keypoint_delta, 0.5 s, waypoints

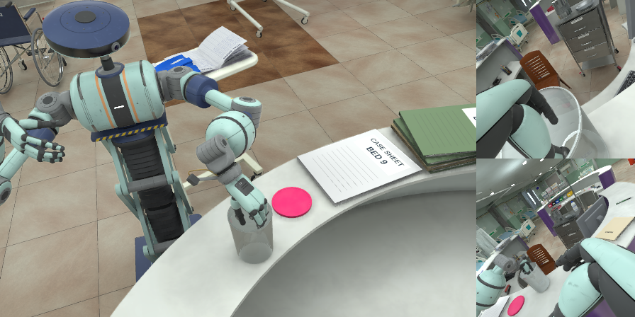R -533 585 832, 86 41 29, 31 4 -95, 96, tips 15 -12 123, 21 106 124, 4 106 125, -13 107 122. L -63 807 675, 0 100 -2, -77 2 64, 23, tips 15 -21 125, 15 -73 125, 6 -44 74, -10 -41 66. Camera 2011, -8 65 76, 99 12 0

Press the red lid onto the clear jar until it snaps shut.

R499500500 L496479503506502497513498491t500503499i500498500m500500500r500500500
